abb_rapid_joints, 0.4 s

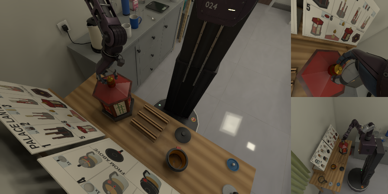R joints 89 73 -129 124 39 -69 120, 363 -318 258, -14 16 -98, 62 -75 -21, 37, tips 12 15 105, 20 64 105, 5 64 105, -9 34 51, -19 34 46. Torso joints 931. Base. Camera 647 -4 732, -48 -24 -84, -45 89 1
MoveAbsJ [88.5,72.5,-128.6,123.8,39.5,-68.9,120.4], vmax, fine, tool0;
g_MoveTo 36.8;
Set_thumb [12.3,14.7,104.5];
Set_index [20.4,64.0,105.4];
Set_middle [5.2,64.3,105.5];
Set_ring [-8.7,34.4,50.9];
Set_little [-18.6,33.6,46.0];
Set_torso [931.4];
Set_base [0.0,0.0,0.0];

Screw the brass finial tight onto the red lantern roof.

MoveAbsJ [88.0,81.9,-127.2,120.7,41.1,-42.1,61.9], vmax, fine, tool0;
Set_thumb [12.5,14.7,104.6];
Set_index [20.4,63.7,105.4];
Set_middle [5.2,64.0,105.4];
Set_ring [-8.7,33.6,55.6];
Set_little [-17.8,32.5,49.2];
Set_torso [932.2];
